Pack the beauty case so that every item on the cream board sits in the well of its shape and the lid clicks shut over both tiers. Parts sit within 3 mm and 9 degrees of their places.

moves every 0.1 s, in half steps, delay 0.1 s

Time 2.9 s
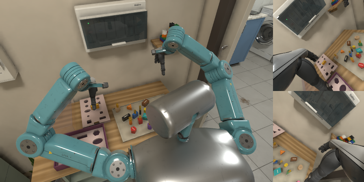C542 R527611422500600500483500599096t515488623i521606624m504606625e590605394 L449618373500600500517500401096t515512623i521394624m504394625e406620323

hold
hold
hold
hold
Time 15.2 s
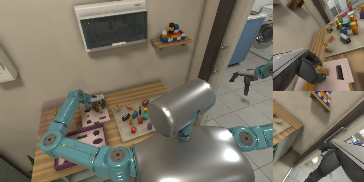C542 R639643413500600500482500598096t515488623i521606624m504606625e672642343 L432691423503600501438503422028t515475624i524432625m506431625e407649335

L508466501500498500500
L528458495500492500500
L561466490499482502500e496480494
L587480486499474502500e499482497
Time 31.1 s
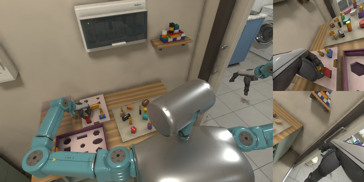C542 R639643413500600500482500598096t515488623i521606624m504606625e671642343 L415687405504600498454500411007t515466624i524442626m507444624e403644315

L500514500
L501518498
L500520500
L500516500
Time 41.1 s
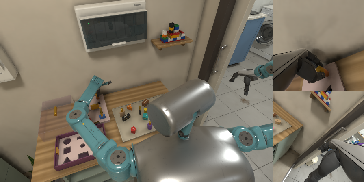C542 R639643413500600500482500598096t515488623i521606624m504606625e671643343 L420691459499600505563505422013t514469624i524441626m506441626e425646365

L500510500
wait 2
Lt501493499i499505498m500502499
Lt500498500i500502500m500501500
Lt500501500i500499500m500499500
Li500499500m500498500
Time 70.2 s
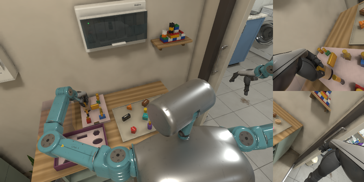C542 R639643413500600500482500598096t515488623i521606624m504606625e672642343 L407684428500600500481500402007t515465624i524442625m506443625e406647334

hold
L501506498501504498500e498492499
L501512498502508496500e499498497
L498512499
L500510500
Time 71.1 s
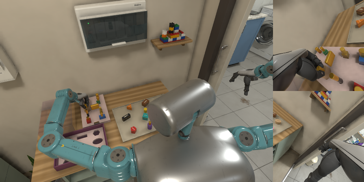C542 R639643413500600500482500598096t515488623i521606624m504606625e672642343 L407688428501600501478501403007t515465624i524442625m506443625e406648334

L500510500
L500504500
Lt501491497i498507498m500503499
hold
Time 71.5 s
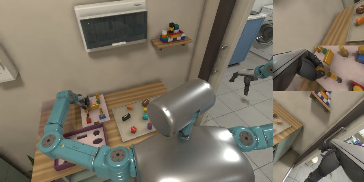C542 R639643413500600500482500598096t515488623i521606624m504606625e672642343 L407691428501600501478501403007t515465624i524443625m506443625e406648334

Lt501493498i499505498m500502499
Lt500498499i500502499m500501499
Lt500501500i500499500m500499500
Lt500501500i500498500m500499500
Lt500501500i500498500m500498500
Lt500502500i500498500m500497500
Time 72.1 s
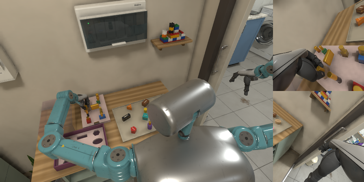C542 R639643413500600500482500598096t515488623i521606624m504606625e672642343 L407691428501600501478501403011t515467624i524441626m506441625e406648334

Lt500506500i500494500m500494500
Lt501508500i500491500m500491500
hold
Li499496500
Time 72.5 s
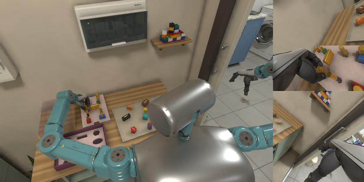C542 R639643413500600500482500598096t515488623i521606624m504606625e672642343 L407691428501600501478501403025t515474624i524433625m506433625e406648334

Lt500501500
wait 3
L502494501
L512474499500502500500
L528454497
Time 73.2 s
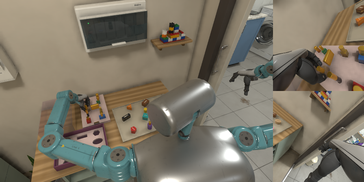C542 R639643413500600500482500598096t515488623i521606624m504606625e672642343 L407690428501600501478501403029t515476624i524431625m506431625e406648334

L559454491500504500500
L591466488500506500500
L607482486499506502500
L611494486500506500500
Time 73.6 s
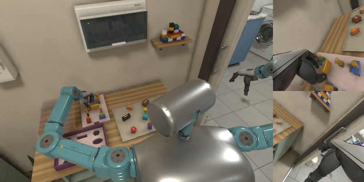C542 R639643413500600500482500598096t515488623i521606624m504606625e672642343 L422681426501600501474501403029t515476624i524431625m506431625e406646333

L614500485498506499500e503494512
L614500485498506499500e506492520
L614500485500506500500
L614500485500506500500
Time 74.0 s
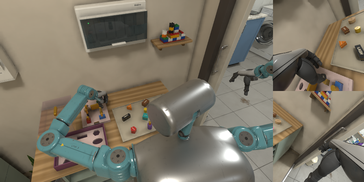C542 R639643413500600500482500598096t515488623i521606624m504606625e671642343 L443681423500600501471501404029t515476624i524431625m506431625e407645335

L612500484499508497500
L613500487499508497500
L613500487500506500500e527496556
L614500485500506500500
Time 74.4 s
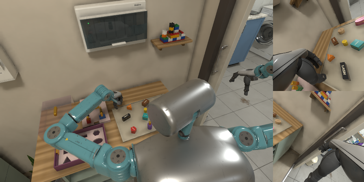C542 R639643413500600500482500598096t515488623i521606624m504606625e671642343 L467681420501600500466501406029t515476624i524431625m506431625e410646344

L612500484500506500500
L611500486500506500500
L613500487500508500500
L614500485500508500500e565494571
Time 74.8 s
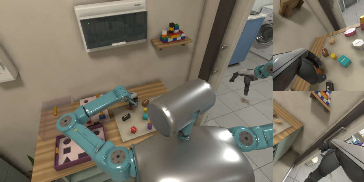C542 R639643413500600500482500598096t515488623i521606624m504606625e671642343 L491681417500600501462501407029t515476624i524431625m506431625e419645358

L614500485500506500500e571490567
L612500484500506500500e579490564
L612500484500506500500e588492559
L614502485500506500500e590494553
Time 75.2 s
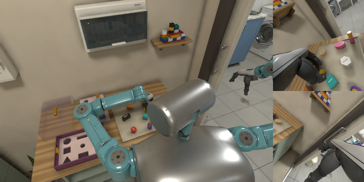C542 R639643413500600500482500598096t515488623i521606624m504606625e671642343 L518681413500600500457500410029t515476624i524431625m506431625e440643376

L613498487500508500500
L612500484500508500500
L612500484501506498500
L609500485501506498500
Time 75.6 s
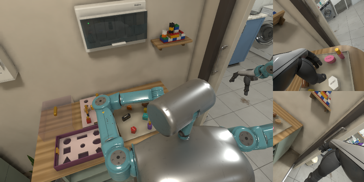C542 R639643413500600500482500598096t515488623i521606624m504606625e671642343 L539681411499600500453499412029t515476624i524431625m506431625e455642383

L593500489e584490513
L569500492500504500500e563478506
L537500495e532476501
L512500499e509480500
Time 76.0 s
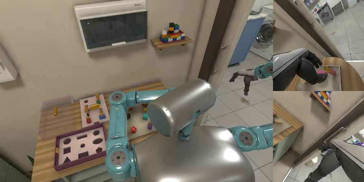C542 R639643413500600500482500598096t515488623i521606624m504606625e672642343 L559681408499600500450499413029t515476624i524431625m506431625e474640386

L500498500e498488499
hold
L500500500
hold
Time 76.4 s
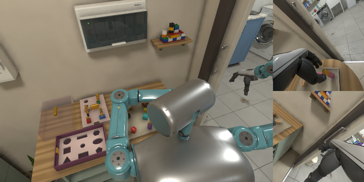C542 R639643413500600500482500598096t515488623i521606624m504606625e671642343 L561681408500600500450500413029t515476624i524431625m506431625e475637386

L500502500
L500510500
L500518500500498500500
L500526500500496500500
L500530500
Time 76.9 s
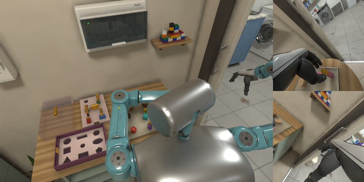C542 R639643413500600500482500598096t515488623i521606624m504606625e671642343 L561684408500600500451500413029t515476624i524431625m506431625e475639386

L500526500
L500520500
hold
hold
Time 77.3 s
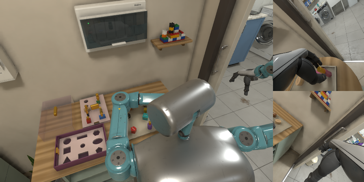C542 R639643413500600500482500598096t515488623i521606624m504606625e671642343 L561689408499600500451500413029t515476624i524431625m506431625e475641386

hold
Lt500495500i500505500m500504500
hold
Lt500495500i500505500m500504500
Lt500496500i500505500m500504500
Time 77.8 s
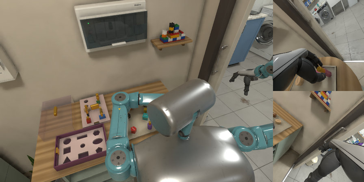C542 R639643413500600500482500598096t515488623i521606624m504606625e671642343 L561689408500600500451500413021t515471624i524435626m506435625e475642386

Lt500496500i500505500m500504500
Lt500496500i500506500m500504500
Lt500496500i500506500m500504500
Lt500501500i500501500m500504501
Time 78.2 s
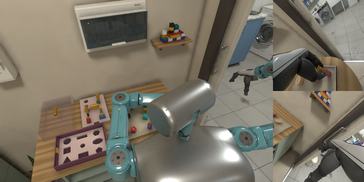C542 R639643413500600500482500598096t515488623i521606624m504606625e671642343 L561689408500600500451500413012t515468625i524441626m506440625e475642386

Li500500499m500504500
Lm500505500
L500498500t500494499i500504499m500501499
L500494500t500490498i499506499m500501499
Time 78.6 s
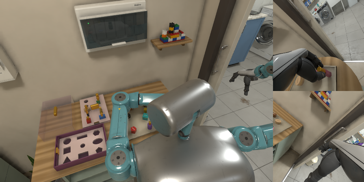C542 R639643413500600500482500598096t515488623i521606624m504606625e671642343 L561689408500600500451500413011t515469625i524442625m506443626e475642386

L498480499t500493498i499504499m500500499
L496464500t500494498i499504499m500502499e495468498
L480446504t501493498e480454495
L457430509500498500500i499505499e458452492
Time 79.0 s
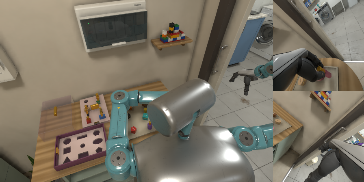C542 R639643413500600500482500598096t515488623i521606624m504606625e671642343 L560683408500600500451500413010t515467624i524442626m506442625e475639386

L430434515500496500500e433464488
L410450519500494500500m500503498
L399470520500494500500t501492498
L394486521500494500500t502491498i499506498
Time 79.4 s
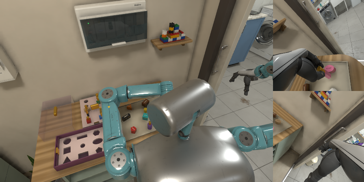C542 R639643413500600500482500598096t515488623i521606624m504606625e671642343 L544671411500600500454500411009t515467624i524443626m506442625e462631384

L392496522500494500500t502490498m500504499
L392498522497494501500e411510460
L392500522497492501500t501493498i499505498m500502499e417504454
L392500522499492502500m500503499
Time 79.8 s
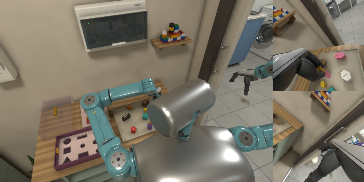C542 R639643413500600500482500598096t515488623i521606624m504606625e671642343 L521670416500600500458500409009t515467625i524443626m507442625e443633377

L392500522499494502500m500502499
L392500522500494500500
L392500522500494500500t501492497m499503498
L392500522499494502500t501491497i498506498
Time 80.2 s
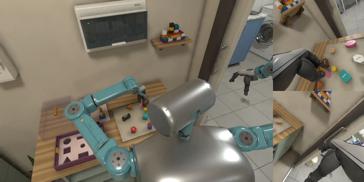C542 R639643413500600500482500598096t515488623i521606624m504606625e672642343 L495670421500600500463500407009t515467624i524443626m506442625e424637363

L394500522499494502500
L394500522500494500500m500503499e461504450
L392500522500492500500e465506451
L392500522502492501500e471506456
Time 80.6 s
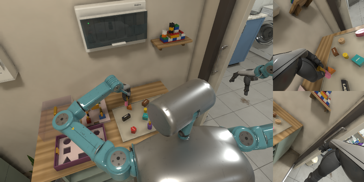C542 R639643413500600500482500598096t515488623i521606624m504606625e672642343 L475670425500600500467500406009t515467624i524443626m506442625e417638355

L392500522499494502500e476506461
L392500522499494502500e482504468
L392500522500494500500e485504474
L392500522500494500500
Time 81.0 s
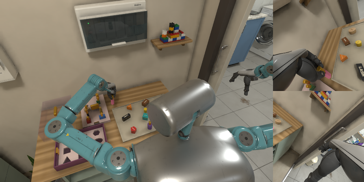C542 R639643413500600500482500598096t515488623i521606624m504606625e671643343 L449670431500600500472500404009t515467624i524443626m506442625e411639345

L392500522502494501500
L392500522502492501500
L392502522499492502500
L394508521499494502500
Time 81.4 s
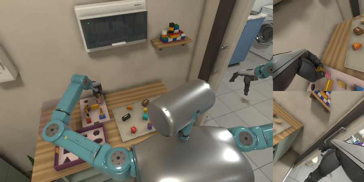C542 R639643413500600500482500598096t515488623i521606624m504606625e671643343 L426670435500600500477500403009t515467624i524443626m506442625e410641344

L399520520500494500500
L401534519502494501500e509504519
L420546517501496503500
L451554511501496503500
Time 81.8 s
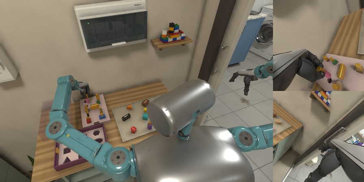C542 R639643413500600500482500598096t515488623i521606624m504606625e671642343 L408675439500600500480500402009t515467624i524443626m506442625e412642347

L478546505i499507497
L493524501t501493499i499507498m500502500
Lt501494499i499505498m500501500
L500500500
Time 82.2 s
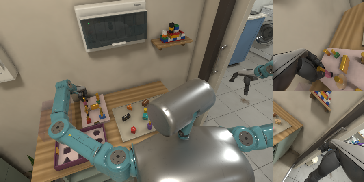C542 R639643413500600500482500598096t515488623i521606624m504606625e671642343 L403683440500600500481500402009t515467624i524443626m506442625e412644348

hold
hold
hold
L502506501502496496500
L504512502502492495500
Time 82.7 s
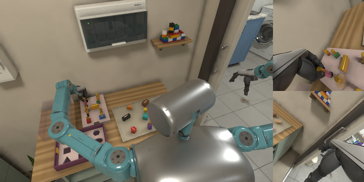C542 R639643413500600500482500598096t515488623i521606624m504606625e671642343 L403683440499600500481500402009t515467625i524443625m506442625e412645348

L502514501502494496500
L502510501
L500512500
L500518500
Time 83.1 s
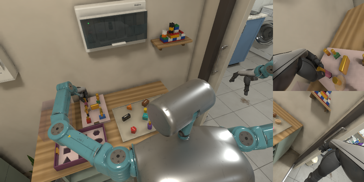C542 R639643413500600500482500598096t515488623i521606624m504606625e671642343 L404685440502600501485502401009t515467625i524443625m506442625e412646347

L500520500
L500516500
L500510500
hold
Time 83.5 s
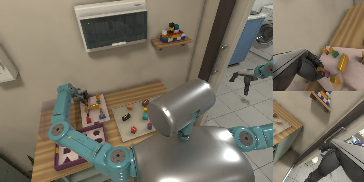C542 R639643413500600500482500598096t515488623i521606624m504606625e671642343 L404689440502600501485502401009t515467625i524443625m506442625e412647347

hold
Lt501495499i499504499
Lt500498500i500501500m500501500
Lt500501500i500499500m500499500
L500500500t500501500i500499500m500498500
Lt500502500i500498500m500498500
Lt500503500i500498500m500497500
Lt500505500i500493500m500494500
Lt500507500i500490500m500491500
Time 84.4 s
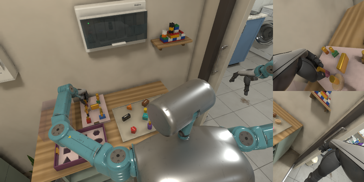C542 R639643413500600500482500598096t515488623i521606624m504606625e671642343 L404689440502600501485502401015t515470625i524441626m506440626e412648347

Lt500505500
hold
Li499498500
hold
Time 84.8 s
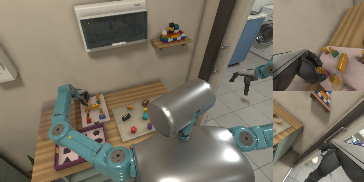C542 R639643413500600500482500598096t515488623i521606624m504606625e671642343 L404689440502600501485502401031t514476625i524430626m506431626e412648347

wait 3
L499500497
L499496497
L504474495
L516454494500502500500
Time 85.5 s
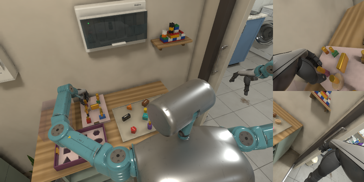C542 R639643413500600500482500598096t515488623i521606624m504606625e671642343 L403688440502600501485502401031t514476625i523430626m506431626e412648346

L546456481500508500500
L578470467500516500500
L595486459500518500500e481492459
L598496456498518499500
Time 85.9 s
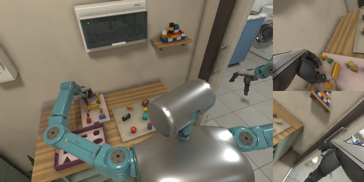C542 R639643413500600500482500598096t515488623i521606624m504606625e671642343 L415680435501600502477502403031t514476625i523430626m506431626e409645342

L601500455498520499500
L600502457498520499500
L600500457498518499500
L600500457498518499500
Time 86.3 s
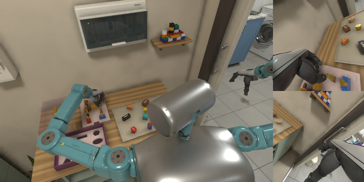C542 R639643413500600500482500598096t515488623i521606624m504606625e671642343 L439680424501600501463501407031t514476625i523430626m506431626e407645335

L600500457500520500500
L600500457500520500500e501494503
L600500457498520499500
L600500457498518499500
